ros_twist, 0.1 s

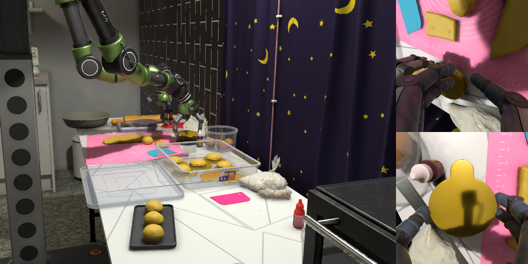R 578 77 807, 0 0 -100, -100 8 0, 89, tips 0 -54 145, 12 52 147, -12 52 146. L 510 185 835, 1 -46 -89, -3 89 -46, 20, tips 0 19 145, 12 -18 146, -12 -18 146. Base. Camera -53 -1649 1232, 36 91 -22, 93 -36 1

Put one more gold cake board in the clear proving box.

right_twist: {linear: {x: -0.027, y: -0.090, z: 0.155}, angular: {x: 0.00, y: -0.01, z: -0.15}}
right_gripper: {position: 0.074}
right_thumb: {thumb_x: 0.000, thumb_y: 0.000, thumb_z: 0.000}
right_index: {index_x: 0.000, index_y: 0.000, index_z: 0.000}
right_middle: {middle_x: 0.000, middle_y: 0.000, middle_z: 0.000}
left_twist: {linear: {x: 0.000, y: 0.000, z: 0.000}, angular: {x: 0.00, y: 0.00, z: 0.00}}
left_gripper: {position: 0.020}
left_thumb: {thumb_x: 0.000, thumb_y: 0.000, thumb_z: 0.000}
left_index: {index_x: 0.000, index_y: 0.000, index_z: 0.000}
left_middle: {middle_x: 0.000, middle_y: 0.000, middle_z: 0.000}
cmd_vel: {linear: {x: 0.000, y: 0.000}, angular: {z: 0.00}}
